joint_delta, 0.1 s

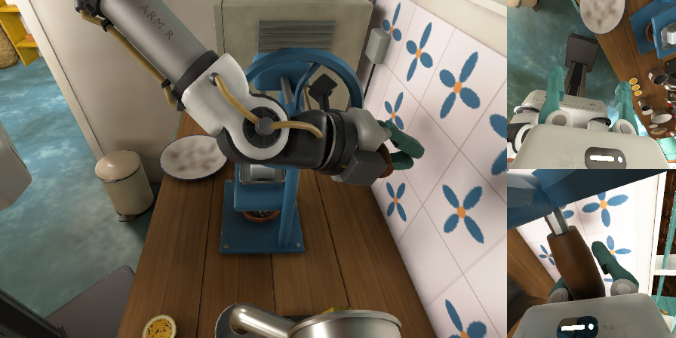R joints 22 43 -35 97 -29 -38 -45, 507 -619 387, 78 -56 -27, 19 -19 96, 2. L joints 21 46 87 77 134 -97 -123, 446 -33 494, 0 0 -100, 0 -100 0, 72. Torso joints 852. Camera 198 -675 605, 50 52 -69, 72 -70 0

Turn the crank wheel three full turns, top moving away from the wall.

R482395490550426546525504 L507498504507502503501500
